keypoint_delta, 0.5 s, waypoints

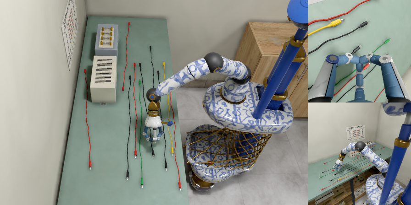R 96 1326 864, 6 84 -54, -82 -27 -51, 0, tips 0 -8 133, 6 3 133, -6 4 133. Base. Camera 1397, 6 76 65, 100 -7 0

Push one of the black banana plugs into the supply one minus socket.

R498511508522507513484495488t500488501i511507500m488505500
